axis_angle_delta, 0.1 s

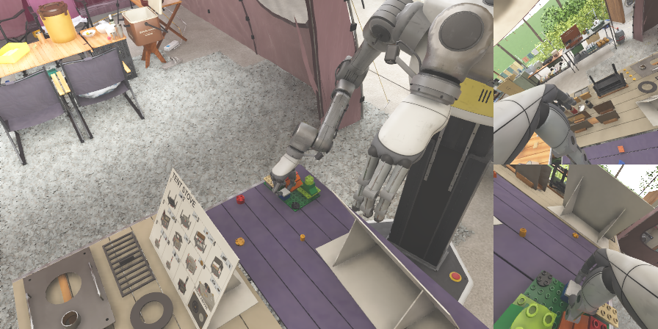R 339 -413 36, 2 4 -100, 98 -21 1, 13, tips 16 30 123, 18 70 124, 7 48 70, -11 46 62. L 659 45 623, 0 0 -100, -100 0 0, 104, tips 9 10 133, 25 -112 135, 7 -113 135, -11 -113 131. Base. Camera 1090 192 1057, -51 -54 -67, -68 73 -7

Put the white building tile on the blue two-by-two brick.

right position: 0.0 0.0 0.0; rotation: 0.10 0.09 0.99 0.5; gripper: 1.4; thumb: 0.0 -0.1 0.0; index: 0.0 0.1 0.0; middle: 0.0 0.0 0.0; ring: 0.0 0.0 0.0
left position: 0.0 0.0 0.0
base: 0.0 0.0 0.0
